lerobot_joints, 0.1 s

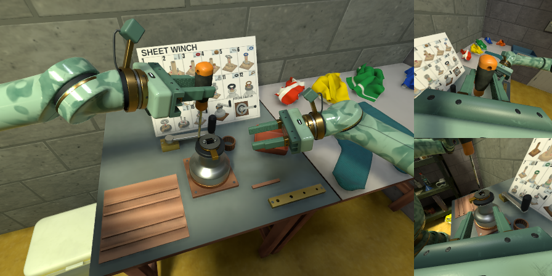R joints 72 41 -70 81 -57 71 -104, 540 -79 939, -11 96 -27, 99 11 0, 44. L joints 91 54 -77 129 -145 37 34, 522 50 1089, 59 -76 -27, -80 -60 -4, 33. Torso joints 260. Base. Head 6 46. Camera 180 8 1296, 70 7 -72, 10 -100 0
{"right_j1.pos": 72.2, "right_j2.pos": 41.1, "right_j3.pos": -70.4, "right_j4.pos": 80.5, "right_j5.pos": -56.8, "right_j6.pos": 70.6, "right_j7.pos": -104.3, "right_grip.pos": 40, "left_j1.pos": 91.0, "left_j2.pos": 53.7, "left_j3.pos": -77.2, "left_j4.pos": 129.0, "left_j5.pos": -145.1, "left_j6.pos": 36.7, "left_j7.pos": 34.0, "left_grip.pos": 30, "t1.pos": 260.4, "forward.pos": 0.0, "left.pos": 0.0, "turn_left.pos": 0.0, "pan.pos": 5.7, "tilt.pos": 45.7}

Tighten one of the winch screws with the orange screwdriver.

{"right_j1.pos": 72.2, "right_j2.pos": 41.1, "right_j3.pos": -70.4, "right_j4.pos": 80.5, "right_j5.pos": -56.8, "right_j6.pos": 70.6, "right_j7.pos": -104.3, "right_grip.pos": 40, "left_j1.pos": 91.1, "left_j2.pos": 53.6, "left_j3.pos": -77.7, "left_j4.pos": 128.5, "left_j5.pos": -144.2, "left_j6.pos": 36.3, "left_j7.pos": 33.3, "left_grip.pos": 21, "t1.pos": 260.4, "forward.pos": 0.0, "left.pos": 0.0, "turn_left.pos": 0.0, "pan.pos": 5.8, "tilt.pos": 45.7}
